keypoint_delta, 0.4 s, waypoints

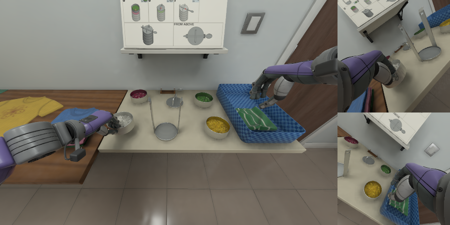R 273 199 278, -1 99 13, -8 -13 99, 24, tips 15 27 124, 21 66 125, 4 66 126, -13 67 122. L -212 352 288, 13 93 33, -32 36 -88, 0, tips 17 -41 123, 20 -55 125, 5 -50 124, -13 -51 121. Base. Head 0 42. Camera 1242, 0 67 74, 100 0 0

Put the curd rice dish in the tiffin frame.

R500500500501500496500499505t500500500m500500500r500499500 L522404529493503488493505489t502463478i499527486m500507497r501506497 B500500500
